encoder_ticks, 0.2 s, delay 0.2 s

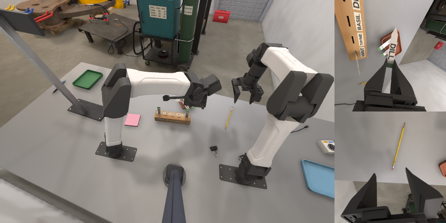R joints 2 26 72 83 91 -4, 396 -297 121, -4 -2 -100, -9 100 -2, 75. L joints 59 20 89 48 114 -37, 355 -7 118, 54 -10 -83, 84 1 54, 15. Camera -89 13 634, 56 11 -82, 19 -98 0
2067,2349,2869,2997,3088,2006,75,2719,2271,3061,2591,3348,1622,15

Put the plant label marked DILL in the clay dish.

2067,2349,2869,2997,3088,2006,75,2721,2348,2983,2644,3330,1470,13
